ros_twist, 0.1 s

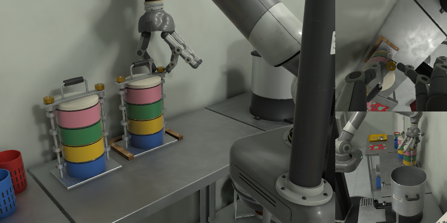R 611 128 254, -4 -4 -100, -68 -73 6, 30, tips 0 -28 176, 30 119 162, 0 26 178, -30 123 158. Camera -450 570 559, 85 -37 -38, -41 -91 -4

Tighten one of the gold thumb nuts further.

twist: {linear: {x: 0.000, y: 0.000, z: 0.000}, angular: {x: 0.00, y: 0.00, z: 0.00}}
gripper: {position: 0.031}
thumb: {thumb_x: 0.000, thumb_y: 0.000, thumb_z: 0.000}
index: {index_x: 0.000, index_y: 0.000, index_z: 0.000}
middle: {middle_x: 0.000, middle_y: 0.000, middle_z: 0.000}
ring: {ring_x: 0.000, ring_y: 0.000, ring_z: 0.000}
